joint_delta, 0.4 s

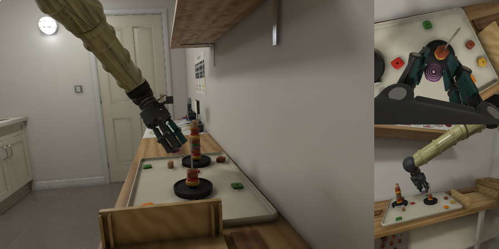R joints 128 10 52 100 -89 -78 -56, 787 -2 150, 44 -43 -79, -69 -72 0, 40. Torso joints 568. Camera 656 -751 343, 22 96 -17, 97 -24 -5

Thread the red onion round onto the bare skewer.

R535573512573440574370498
